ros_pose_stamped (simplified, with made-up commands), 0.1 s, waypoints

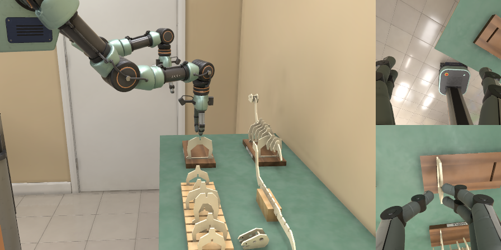R 608 -122 146, 5 9 -99, 42 90 10, 12, tips 0 -16 145, 12 14 146, -12 14 146. L 643 253 241, 0 0 -100, 0 -100 0, 126, tips 0 75 145, 12 -74 147, -12 -74 147. Base. Camera -57 -1193 568, 47 83 -30, 87 -49 1
right_pose: {position: {x: 0.6084, y: -0.1217, z: 0.1462}, orientation: {x: 0.215, y: 0.975, z: 0.049, w: 0.014}}
right_gripper: {position: 0.0124}
right_thumb: {thumb_x: 0.0000, thumb_y: -0.0158, thumb_z: 0.1448}
right_index: {index_x: 0.0115, index_y: 0.0137, index_z: 0.1464}
right_middle: {middle_x: -0.0115, middle_y: 0.0136, middle_z: 0.1463}
left_pose: {position: {x: 0.6426, y: 0.2534, z: 0.2414}, orientation: {x: 1.000, y: 0.000, z: -0.001, w: 0.000}}
left_gripper: {position: 0.1261}
left_thumb: {thumb_x: 0.0000, thumb_y: 0.0751, thumb_z: 0.1454}
left_index: {index_x: 0.0115, index_y: -0.0741, index_z: 0.1465}
left_middle: {middle_x: -0.0115, middle_y: -0.0741, middle_z: 0.1465}
base: {forward: 0.0000, left: 0.0000, turn_left: 0.000}

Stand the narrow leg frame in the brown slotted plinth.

right_pose: {position: {x: 0.5702, y: -0.1869, z: 0.1540}, orientation: {x: 0.215, y: 0.975, z: 0.049, w: 0.012}}
right_gripper: {position: 0.0145}
right_thumb: {thumb_x: 0.0000, thumb_y: -0.0161, thumb_z: 0.1457}
right_index: {index_x: 0.0115, index_y: 0.0152, index_z: 0.1464}
right_middle: {middle_x: -0.0115, middle_y: 0.0151, middle_z: 0.1463}
left_pose: {position: {x: 0.6423, y: 0.2528, z: 0.2418}, orientation: {x: 1.000, y: 0.000, z: -0.001, w: 0.000}}
base: {forward: -0.0001, left: -0.0002, turn_left: 0.000}
